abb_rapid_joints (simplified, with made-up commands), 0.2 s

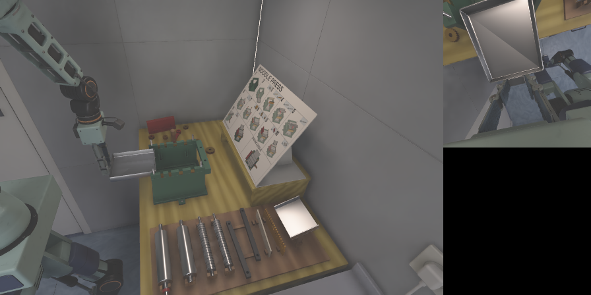R joints -38 14 20 136 -9 31 64, 209 266 139, -1 0 -100, 0 -100 0, 39. Torso joints 388. Base. Camera 406 -412 700, 24 75 -62, 96 -27 4
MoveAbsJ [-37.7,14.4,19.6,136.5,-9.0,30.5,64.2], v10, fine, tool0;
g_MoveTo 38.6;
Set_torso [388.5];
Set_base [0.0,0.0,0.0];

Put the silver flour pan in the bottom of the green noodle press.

MoveAbsJ [-41.0,19.9,16.6,137.7,-13.6,23.6,68.9], v200, fine, tool0;
g_MoveTo 26.1;
Set_base [0.0,0.2,0.0];
